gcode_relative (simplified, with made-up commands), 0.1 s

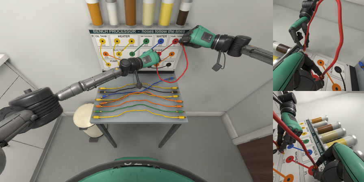R 639 -228 262, 72 38 -59, 4 82 57, 2, tips 12 35 124, 16 58 126, 7 45 63, -10 43 56, -22 42 51. L 621 -112 155, 68 -39 -62, -5 82 -57, 2, tips 12 -34 125, 16 -58 126, 7 -45 63, -10 -43 56, -22 -42 51. Base. Head 0 50. Camera 103 0 579, 59 0 -80, 0 -100 0

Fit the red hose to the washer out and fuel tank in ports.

T1 G91 G1 X0.0 Y0.0 Z0.0 A0.0 B0.0 C0.0 S0.0
T2 G91 G1 X0.0 Y0.0 Z0.0 A0.0 B0.0 C0.0 S0.0
